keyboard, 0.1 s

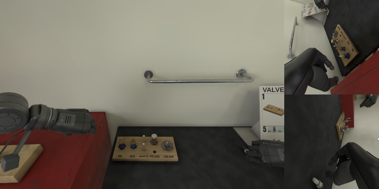R 403 448 316, -2 77 64, -100 -4 2, 2, tips 16 34 123, 16 59 124, 7 43 72, -10 40 64, -21 39 57. L -201 334 339, -4 82 57, -100 0 -6, 9, tips 15 -30 124, 15 -64 126, 7 -44 74, -10 -40 66, -21 -39 60. Base. Head 9 20. Camera 501, -1 48 88, 100 2 0

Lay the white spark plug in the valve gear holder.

R> d7 f4 w3 z7 L> x1
